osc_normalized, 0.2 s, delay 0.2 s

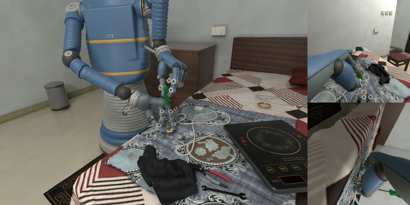R 587 443 24, 73 56 -40, -64 76 -11, 20, tips 26 42 198, 28 105 200, 11 72 101, -19 69 90. L 561 443 211, 49 -11 -86, -53 -82 -19, 4, tips 27 -54 198, 29 -96 201, 11 -71 102, -19 -68 91. Camera 1341 551 518, -89 -20 -41, -19 98 -6

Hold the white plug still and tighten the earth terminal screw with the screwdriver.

[0.000, 0.000, 0.000, 0.000, 0.000, 0.000, 0.93, 0.000, 0.000, 0.000, 0.000, 0.000, 0.000, 0.000, 0.000, 0.000, 0.000, 0.000, 0.000, -0.004, -0.008, 0.003, -0.062, -0.013, 0.221, 1.00, 0.000, 0.000, 0.000, 0.000, 0.000, 0.000, 0.000, 0.000, 0.000, 0.000, 0.000, 0.000]
